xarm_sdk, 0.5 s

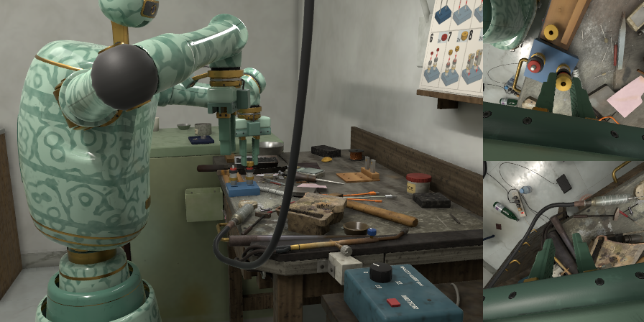R 386 -260 197, 0 0 -100, 19 98 0, 28. L 427 101 88, -1 0 -100, 94 35 -1, 22. Base. Camera 431 -1193 376, -2 98 -22, 100 1 -2
right.set_servo_cartesian([385.9, -259.8, 197.5, -179.9, 0.2, 168.9])
right.set_gripper_position(214)
left.set_servo_cartesian([427.0, 101.3, 88.0, -179.5, -0.4, 110.3])
left.set_gripper_position(167)
base.move(0.0, 0.0, 0.0)

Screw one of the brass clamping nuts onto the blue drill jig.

left.set_servo_cartesian([426.6, 101.5, 88.5, -179.5, -0.3, 52.6])
left.set_gripper_position(113)
